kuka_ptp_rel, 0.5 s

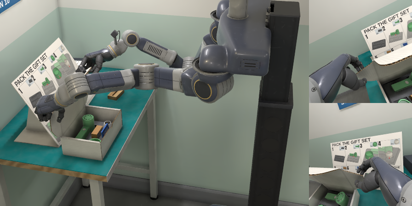R joints 29 41 -39 90 48 -61 41, 618 -78 189, 15 75 -64, 99 -13 8, 22, tips 15 28 124, 24 65 126, 7 66 126, -10 41 66, -22 39 59. L joints -27 76 74 85 -30 -86 -45, 626 238 191, 13 -27 -96, -99 -1 -13, 29, tips 15 -25 124, 24 -69 125, 6 -68 125, -10 -40 67, -21 -39 60. Torso joints 550. Base. Camera -47 1458 1057, 21 -83 -52, -97 -23 -3

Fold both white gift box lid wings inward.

R: PTP_REL {A1 -0.25, A2 0.08, A3 0.12, A4 0.38, A5 -1.03, A6 -0.17, A7 1.28}
R: GRIP(10.7)
R: SET_thumb({thumb_x 0.3, thumb_y 4.5, thumb_z 0.1})
R: SET_index({index_x 0.0, index_y -6.5, index_z -1.0})
R: SET_middle({middle_x 0.0, middle_y -6.5, middle_z -0.6})
L: PTP_REL {A1 -2.16, A2 12.19, A3 13.22, A4 -0.12, A5 -12.81, A6 7.92, A7 -8.40}
L: GRIP(19.4)
L: SET_thumb({thumb_x -0.1, thumb_y -4.7, thumb_z 0.1})
L: SET_index({index_x 0.0, index_y 4.5, index_z 0.0})
L: SET_middle({middle_x -0.2, middle_y 2.8, middle_z 0.2})
SET_torso({t1 -2.4})
